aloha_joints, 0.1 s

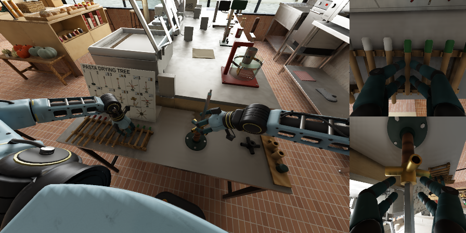R joints 103 37 -115 116 81 -25 -75, 454 40 953, 25 67 -70, -93 36 1, 47, tips 18 -31 131, 19 32 131, -19 29 131, -19 -30 131. L joints 38 93 -65 119 -102 65 -52, 342 402 811, 0 0 -100, 14 -99 0, 5, tips 19 10 130, 19 -11 131, -19 -11 131, -19 11 131. Torso joints 678. Base. Camera 123 29 1372, 58 23 -78, 37 -93 0
[0.668, 1.622, -1.138, 2.078, -1.779, 1.141, -0.915, 0.05, 0.019, 0.010, 0.130, 0.019, -0.011, 0.131, -0.019, -0.011, 0.131, -0.019, 0.011, 0.131, 1.800, 0.647, -2.002, 2.022, 1.421, -0.445, -1.302, 0.42, 0.018, -0.031, 0.131, 0.019, 0.032, 0.131, -0.019, 0.029, 0.131, -0.019, -0.030, 0.131, 0.678, 0.000, 0.000, 0.000]

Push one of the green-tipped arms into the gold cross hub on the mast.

[0.680, 1.640, -1.124, 2.097, -1.760, 1.161, -0.917, 0.00, 0.019, -0.010, 0.119, 0.019, 0.020, 0.112, -0.019, 0.020, 0.111, -0.019, -0.020, 0.111, 1.812, 0.690, -2.007, 2.057, 1.431, -0.449, -1.323, 0.40, 0.018, -0.031, 0.131, 0.019, 0.031, 0.131, -0.019, 0.029, 0.130, -0.019, -0.030, 0.131, 0.677, 0.000, 0.000, 0.000]
